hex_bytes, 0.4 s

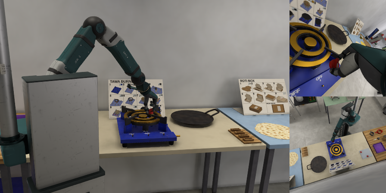R 46 458 1387, -1 100 0, 75 0 66, 18, tips 16 23 124, 15 68 125, 6 45 63. Base. Camera 1464, 1 26 97, 100 -3 0

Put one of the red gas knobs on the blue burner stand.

4459639497FE7FE987F84800800800800800800800800800800800800
